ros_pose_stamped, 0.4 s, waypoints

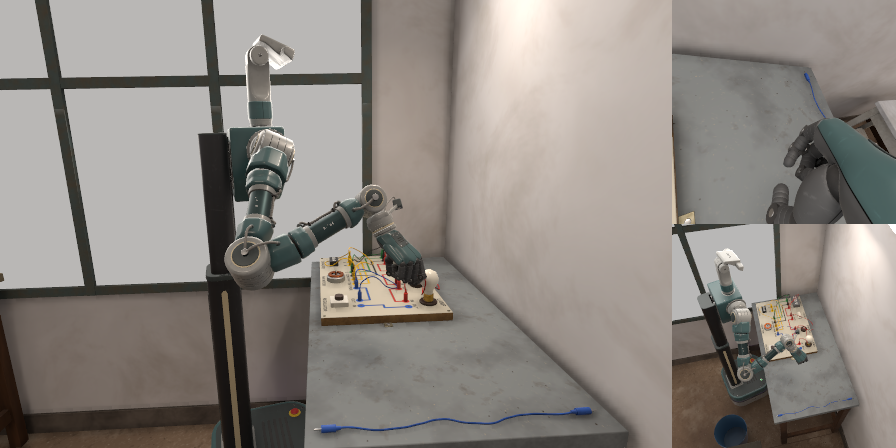R 335 -419 964, 0 16 -99, 54 -83 -13, 10, tips 17 29 106, 18 65 108, 7 44 74, -10 40 66, -21 39 60. Base. Camera -75 -1246 1323, 27 94 -22, 96 -28 -2
pose: {position: {x: 0.3349, y: -0.4188, z: 0.9639}, orientation: {x: -0.956, y: -0.282, z: -0.022, w: 0.075}}
gripper: {position: 0.0102}
thumb: {thumb_x: 0.0171, thumb_y: 0.0290, thumb_z: 0.1065}
index: {index_x: 0.0179, index_y: 0.0646, index_z: 0.1078}
middle: {middle_x: 0.0065, middle_y: 0.0437, middle_z: 0.0740}
ring: {ring_x: -0.0096, ring_y: 0.0399, ring_z: 0.0656}
little: {little_x: -0.0215, little_y: 0.0390, little_z: 0.0598}
base: {forward: 0.0000, left: 0.0000, turn_left: 0.000}

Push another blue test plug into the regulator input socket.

pose: {position: {x: 0.2395, y: -0.5341, z: 0.9418}, orientation: {x: -0.976, y: -0.187, z: 0.112, w: 0.026}}
gripper: {position: 0.0101}
thumb: {thumb_x: 0.0170, thumb_y: 0.0288, thumb_z: 0.1065}
index: {index_x: 0.0179, index_y: 0.0645, index_z: 0.1082}
middle: {middle_x: 0.0062, middle_y: 0.0434, middle_z: 0.0738}
ring: {ring_x: -0.0096, ring_y: 0.0399, ring_z: 0.0654}
little: {little_x: -0.0213, little_y: 0.0391, little_z: 0.0598}
base: {forward: 0.0000, left: -0.0001, turn_left: 0.000}
